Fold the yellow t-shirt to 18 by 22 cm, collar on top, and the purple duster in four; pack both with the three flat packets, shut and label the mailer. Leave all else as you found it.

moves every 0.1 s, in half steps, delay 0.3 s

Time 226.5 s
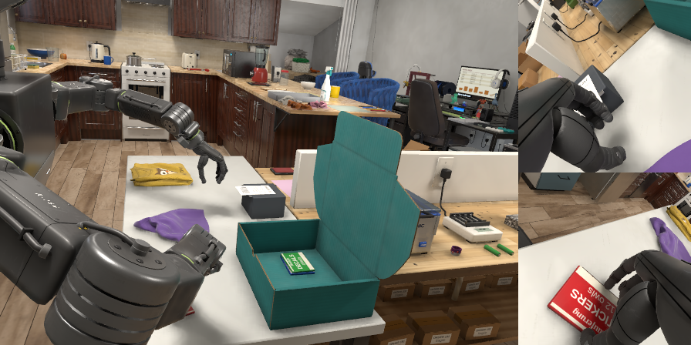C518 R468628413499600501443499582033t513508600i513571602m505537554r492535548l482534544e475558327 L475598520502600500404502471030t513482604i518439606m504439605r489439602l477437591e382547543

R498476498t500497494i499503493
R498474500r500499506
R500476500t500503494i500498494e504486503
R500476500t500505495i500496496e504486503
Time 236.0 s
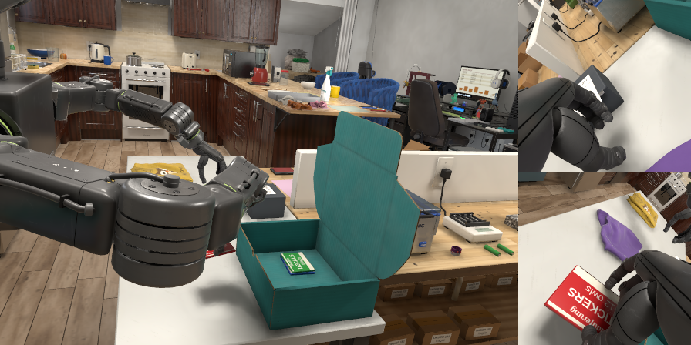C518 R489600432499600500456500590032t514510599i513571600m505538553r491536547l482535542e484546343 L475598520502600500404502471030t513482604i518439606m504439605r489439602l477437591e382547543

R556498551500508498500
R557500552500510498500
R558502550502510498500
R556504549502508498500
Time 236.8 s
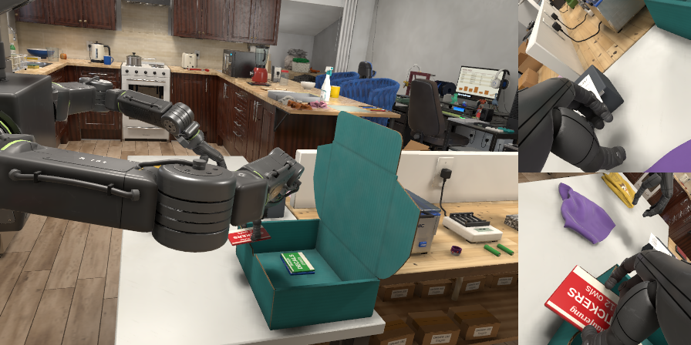C518 R506600448500600500464500593032t514510599i513571600m505538553r491536547l482535542e487548360 L475598520502600500404502471030t513482604i518439606m504439605r489439602l477437591e382547543

R530516524502506498500t499501499
R525532519
R521550516502504498500
R516566511
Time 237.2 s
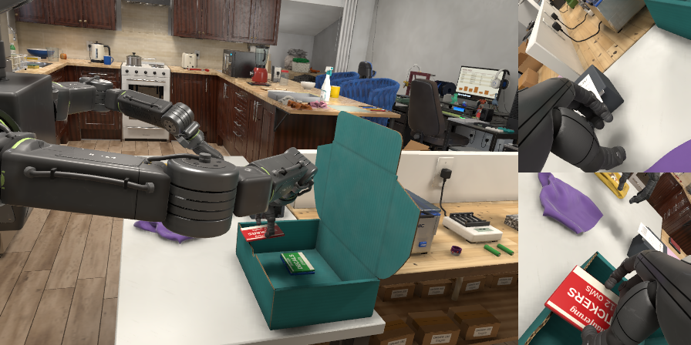C518 R515602455499600500468500595032t514510599i513571600m505538553r491536547l482535542e487549372 L475598520502600500404502471030t513482604i518439606m504439605r489439602l477437591e382547543

R513574508502504498500
R507574503t500502500
R502572500
R498564500
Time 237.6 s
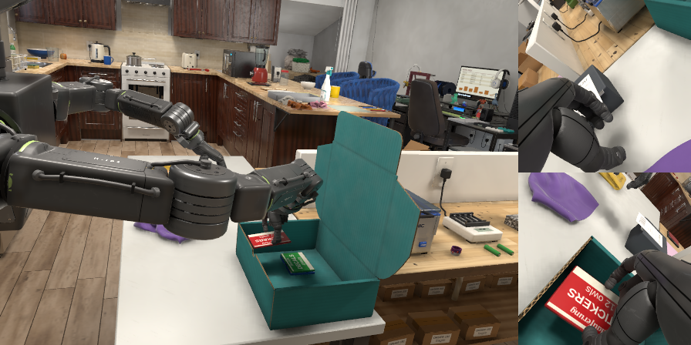C518 R518610458499600501470499595032t513510598i513571600m505538553r491536547l482535542e485556378 L475598520502600500404502471030t513482604i518439606m504439605r489439602l477437591e382547543

R498556498
R498544498500500500500
R498532498
R498518498
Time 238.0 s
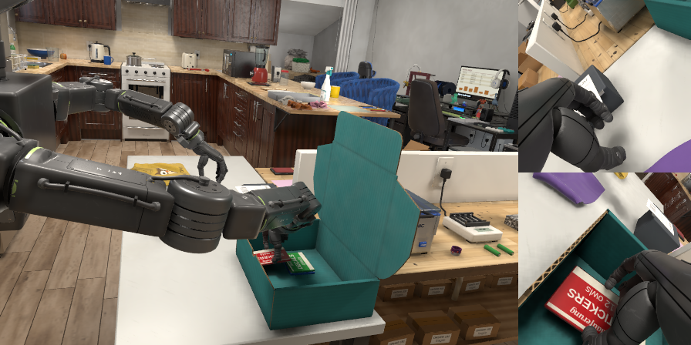C518 R519621459500600501471499596032t513510599i513571600m505538553r491536547l482535542e483561380 L475598520502600500404502471030t513482604i518439606m504439605r489439602l477437591e382547543

hold
hold
Ri500495499
hold
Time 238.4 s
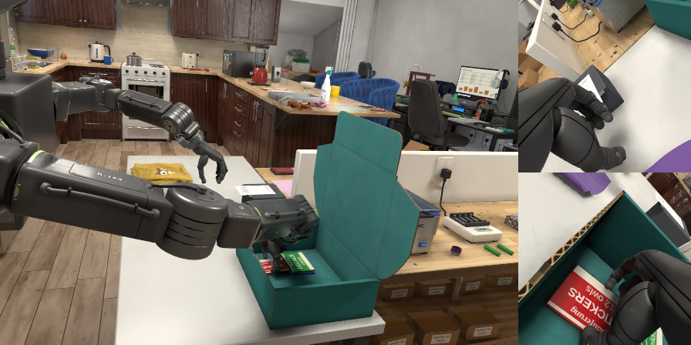C518 R519627459500600501471499596032t513510599i513571600m505538553r491536547l482535542e482565383 L474598520502600500404502471030t513482604i518439606m504439605r489439602l477437591e382547543

hold
R494504497e500496500
R491502496
R489502494
R489504494t499501500i500496500
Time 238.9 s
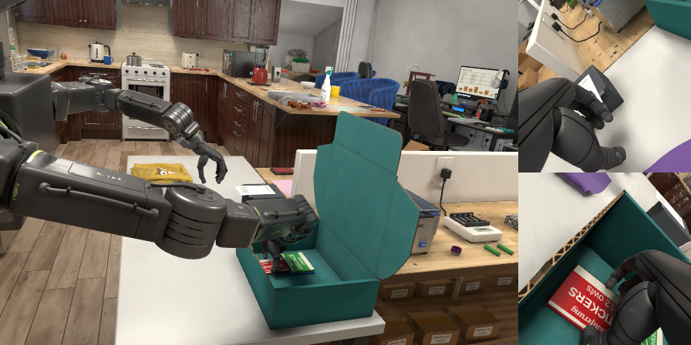C518 R519627459500600501471499596032t513510599i513571600m505538553r491536547l482535542e482564383 L474598520502600500404502471030t513482604i518439606m504439605r489439602l477437591e382547543

Rt500501500i500499500
Rt500500501i500501501
Rt501499502i500502502
R496498497t501499503i500503504
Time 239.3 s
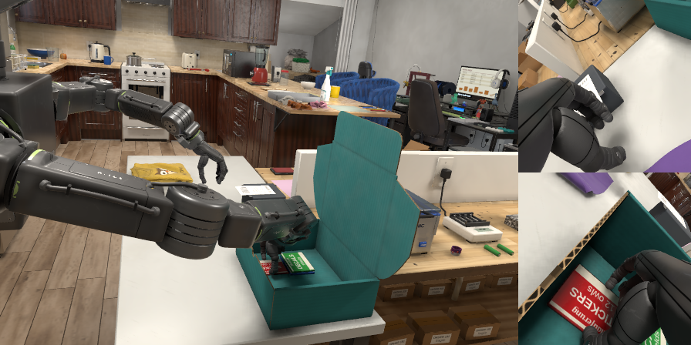C518 R518627459500600501471499596032t512510599i512571600m505538553r491536547l482535542e482564382 L475598520502600500404502471030t513482604i518439606m504439605r489439602l477437591e382547543

Rt501498504i500503504
Rt500498504
Rt501497503
Rt502495502i500501502
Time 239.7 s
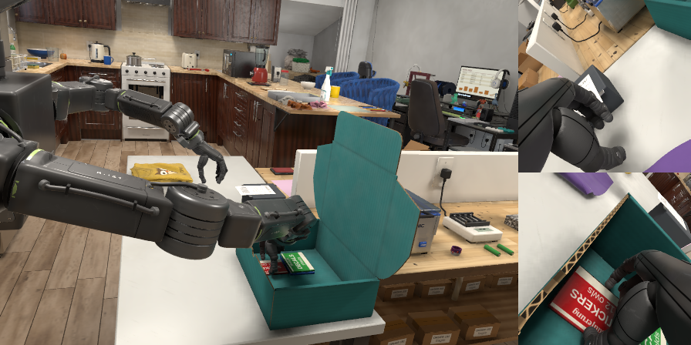C518 R518627459500600501471499596033t511510601i512574603m505538553r491536547l482535542e483564381 L474598520502600500404502471030t513482604i518439606m504439605r489439602l477437591e382547543

R499504496t503495501
R499502496t503494501i500500501
Rt503494500
Rt504494500
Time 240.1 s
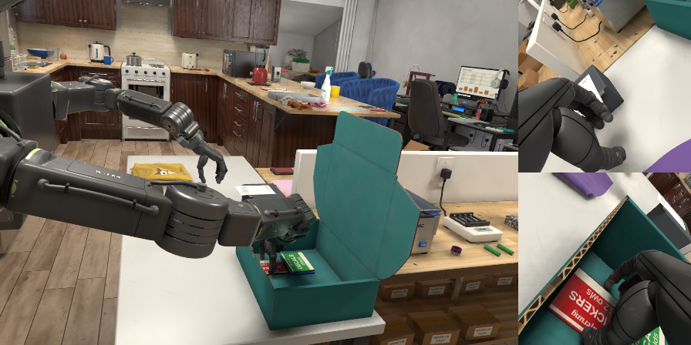C518 R518626459500600501471499596034t511511604i512576605m505538553r491536547l482535542e483563381 L474598520502600500404502471030t513482604i518439606m504439605r489439602l477437591e382547543

Rt504496500
Rt504499500
Rt500501500
Rt498502500
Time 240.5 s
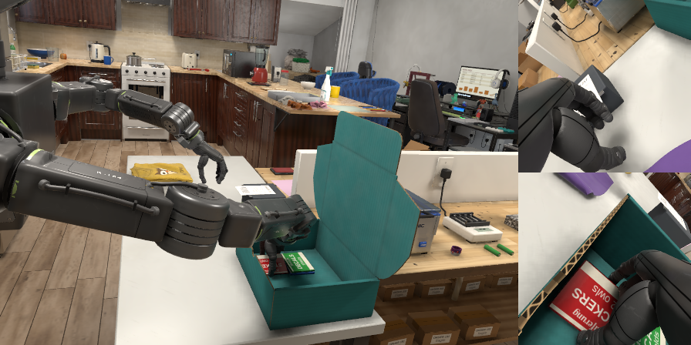C518 R518627458500600501471499596039t515505604i512576606m505538553r491536547l482535542e483563381 L475598520502600500404502471030t513482604i518439606m504439605r489439602l477437591e382547543

hold
hold
hold
hold
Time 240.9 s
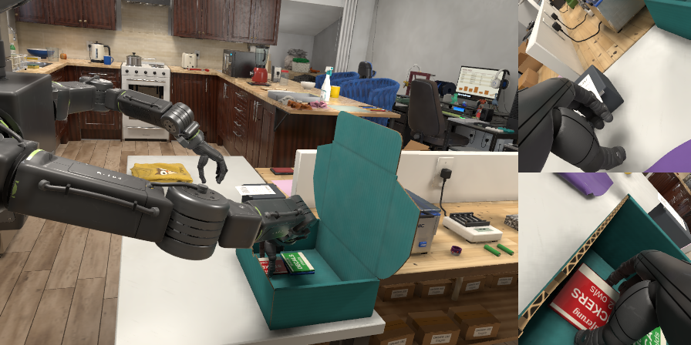C518 R518627458500600501471499596039t515506604i512576606m505538553r491536547l482535542e483564381 L475598520502600500404502471030t513482604i518439606m504439605r489439602l477437591e382547543

R499478496
R499458496500502500500
R499432494498504500500t498500500i500501500m500500501r500500501l500500501
R497418493498508500500t498496501i500503500m500499504r500500503l500499503
R494412491498516500500t498493501i500504500m500500505r500499503l501497504e517444465
R490416488498524500500t499493500i500504499m500500505r500498505l500499503e514440456
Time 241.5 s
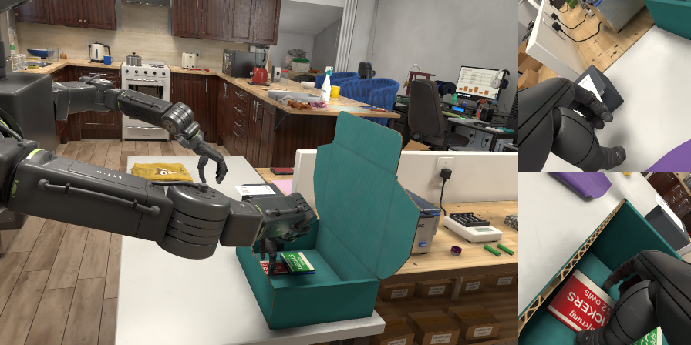C518 R518624458500600501471499596038t514506604i512576606m505538553r491536547l482535542e483562380 L475598520502600500404502471030t513482604i518439606m504439605r489439602l477437591e382547543

R479422482500534500500m500500505r500499503l501498503e513434441
R470430478500538500500t500497500m500499504r500500503
R462446475500542500500m500499503r500500502l501499502
R458462472500542500500i500501500
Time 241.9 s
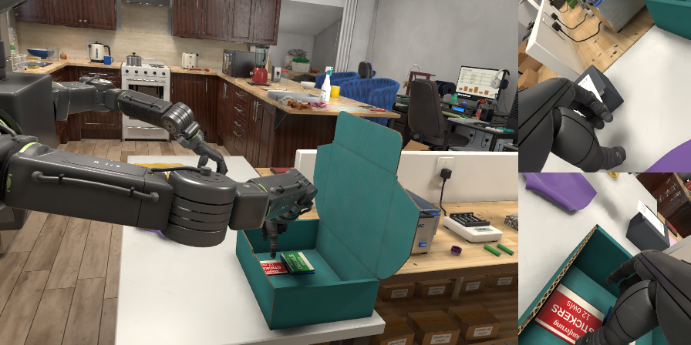C518 R517609457500600500481500598047t512500605i512580606m505538558r491534551l482533546e487551371 L475598520502600500404502471030t513482604i518439606m504439605r489439602l477437591e382547543

R458478472502544502500m500500501r500500502l500500501
R460490474502544502500l500500501
R460496474502544502500
R460498474500544502500e493450482
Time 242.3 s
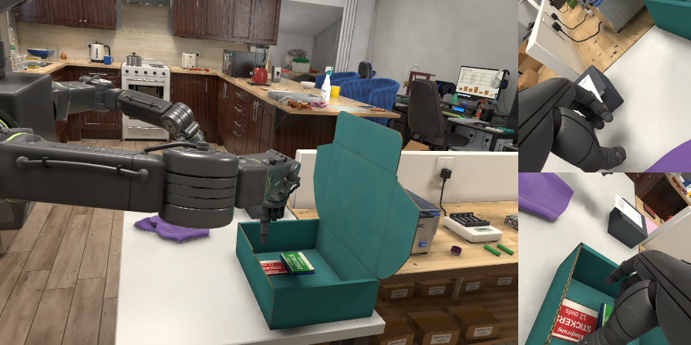C518 R512601453501600499504501600049t512497605i512581605m505536562r491534554l482532549e487540361 L475598520502600500404502471030t513482604i518439606m504439605r489439602l477437591e382547543

R460498474500544502500l500501501e493456484
R460498474502544500500e494468489
R460498474502544500500
R460498474502544500500
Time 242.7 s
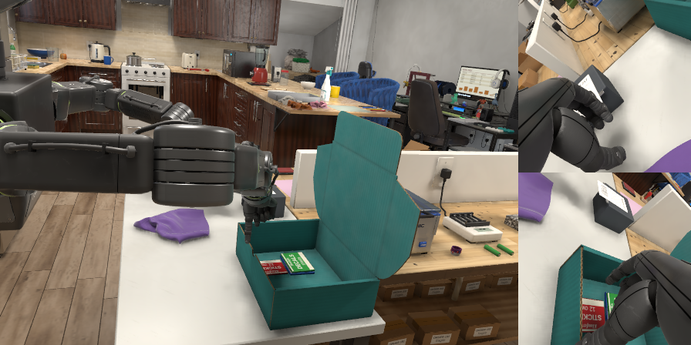C518 R505600449501600499529500596050t512497605i512582605m505537562r491534555l482532549e486532357 L475598520502600500404502471030t513482604i518439606m504439605r489439602l477437591e382547543

R460498474500544500500
R460498474500542500500
R464498477500540500500
R468498478502536500500
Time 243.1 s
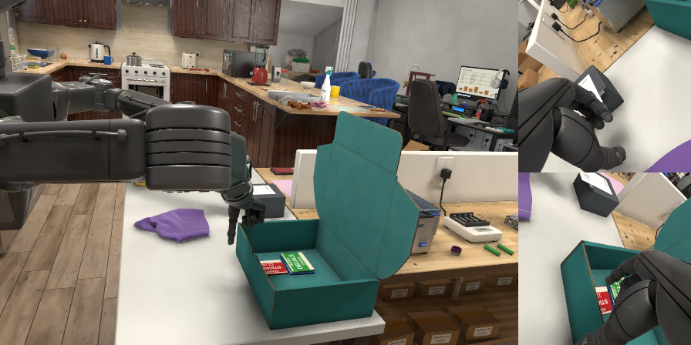C518 R499600445500600500551500586050t512497605i512582605m505537562r491534555l482533550e485530354 L475598520502600500404502471030t513482604i518439606m504439605r489439602l477437591e382547543

R473498483500530500500
R478498486500522500500
R485500491
R493500495500506500500
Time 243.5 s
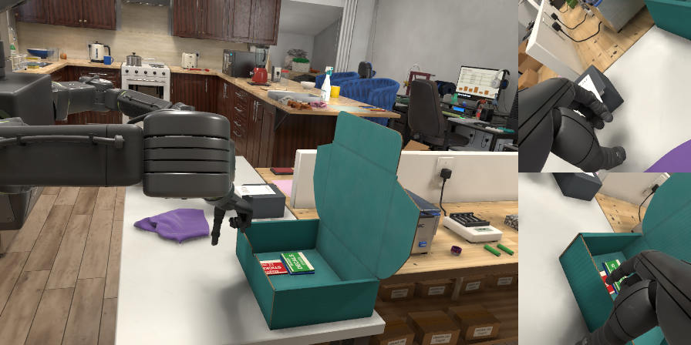C518 R494600442500600500567500574050t512497605i512582605m505537562r491534555l482533550e485531353 L475598520502600500404502471030t513482604i518439606m504439605r489439602l477437591e382547543

hold
hold
hold
hold
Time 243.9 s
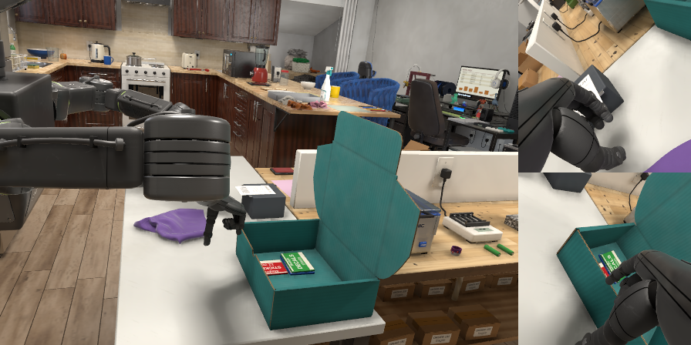C518 R491600441500600500574500567050t512497605i512582605m505537562r491534555l482533550e485532353 L475598520502600500404502471030t513482604i518439606m504439605r489439602l477437591e382547543

Rt501499499i501501500m500500503r500499501
Rt501497499i503504500m499501517r500496510l501498504
Rt500494499i504506500m498519536r499509534l501499520
Rt500493499i504506499m498546538r498533545l498520538
Rm499546525r498556535l493549533
Rm500535508r499543516l493554515
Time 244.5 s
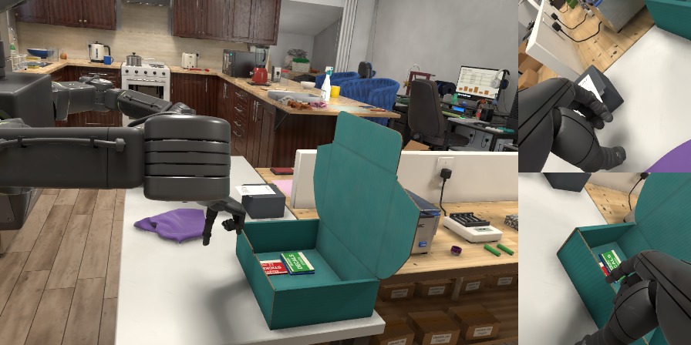C518 R491600441500600500574500567055t513494604i515586605m504538580r491531568l483531556e485532353 L475598520502600500404502471030t513482604i518439606m504439605r489439602l477437591e382547543

Rm500517500r500523502
Rr500512498l500515495
Rr500508498
Rm500501500l501502499
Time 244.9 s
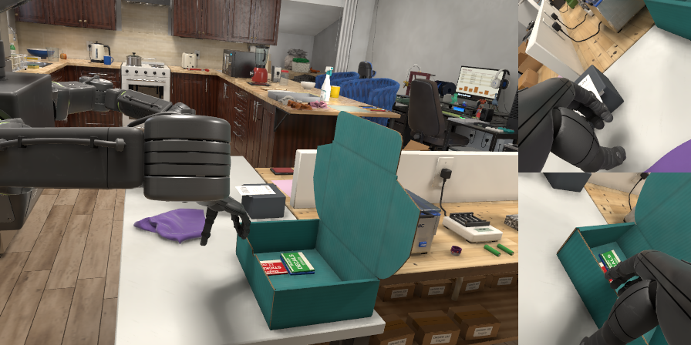C518 R491600441500600500574500567081t513490603i517587605m503586605r489582604l476583588e485532353 L475598520502600500404502471030t513482604i518439606m504439605r489439602l477437591e382547543

B497505500
B492515500
B487526500
B483535500
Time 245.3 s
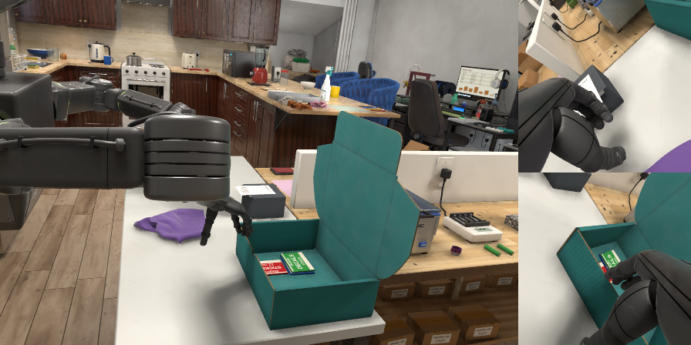C518 R491600441500600500574500567081t513490603i517587605m503590605r489590602l477588586e485532353 L475598520502600500404502471030t513482604i518439606m504439605r489439602l477437591e382547543

B478543499
B475549499
B473554499
B471556500
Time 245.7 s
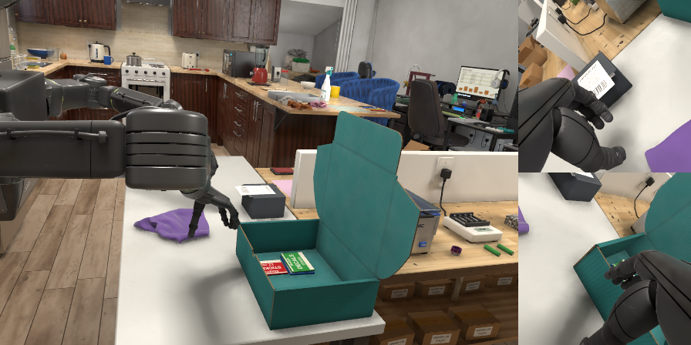C518 R479600453500600500574500567081t513490603i517588605m503590605r489590602l477588586e473532366 L463598532502600501404502471030t513482604i518439606m504439605r489439602l477437591e370547555

B471557500
B472555499
B473552499
B476547500
